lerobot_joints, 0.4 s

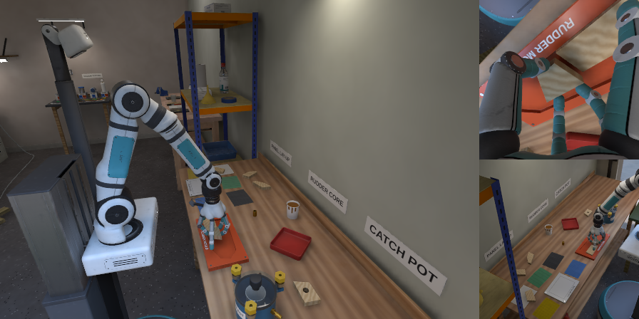R joints -16 11 139 0 30 12, 394 97 55, 1 1 -100, 100 6 1, 51, tips 0 -34 147, 97 -31 141, 20 27 147, -20 27 147, -98 -32 141. Torso joints 669. Base. Camera 309 -810 780, 20 89 -40, 98 -22 -1
{"j1.pos": -15.9, "j2.pos": 10.9, "j3.pos": 138.6, "j4.pos": 0.4, "j5.pos": 29.7, "j6.pos": 12.2, "grip.pos": 32, "thumb_x.pos": 0.0, "thumb_y.pos": -33.8, "thumb_z.pos": 147.1, "index_x.pos": 97.2, "index_y.pos": -31.5, "index_z.pos": 141.1, "middle_x.pos": 20.1, "middle_y.pos": 26.6, "middle_z.pos": 147.0, "ring_x.pos": -19.6, "ring_y.pos": 26.9, "ring_z.pos": 146.9, "little_x.pos": -97.7, "little_y.pos": -31.6, "little_z.pos": 140.7, "t1.pos": 669.0, "forward.pos": 0.0, "left.pos": 0.0, "turn_left.pos": 0.0}

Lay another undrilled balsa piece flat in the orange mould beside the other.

{"j1.pos": -16.1, "j2.pos": 13.5, "j3.pos": 139.2, "j4.pos": 0.9, "j5.pos": 25.8, "j6.pos": 11.8, "grip.pos": 23, "thumb_x.pos": 0.0, "thumb_y.pos": -27.0, "thumb_z.pos": 144.6, "index_x.pos": 97.1, "index_y.pos": -31.4, "index_z.pos": 141.1, "middle_x.pos": 19.0, "middle_y.pos": 22.0, "middle_z.pos": 145.7, "ring_x.pos": -17.7, "ring_y.pos": 22.7, "ring_z.pos": 145.5, "little_x.pos": -97.6, "little_y.pos": -31.6, "little_z.pos": 140.7, "t1.pos": 669.0, "forward.pos": -0.1, "left.pos": 0.1, "turn_left.pos": 0.0}
